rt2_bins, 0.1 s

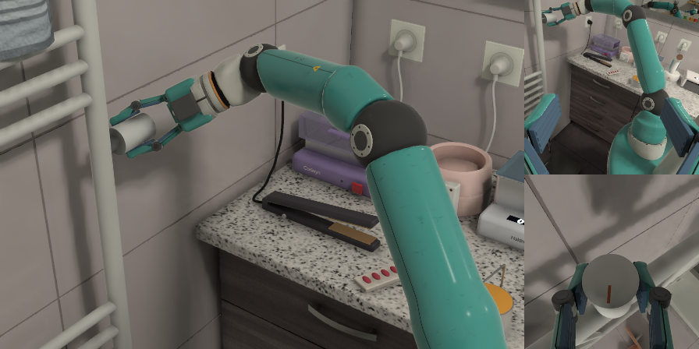R 509 -658 1177, 89 4 -45, -44 33 -84, 43. L 324 69 1289, -19 -98 -11, -97 17 16, 96. Camera 302 505 1776, 0 -87 -50, -100 0 0

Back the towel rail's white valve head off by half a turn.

0 128 128 128 118 117 128 168 128 128 128 128 128 128 0
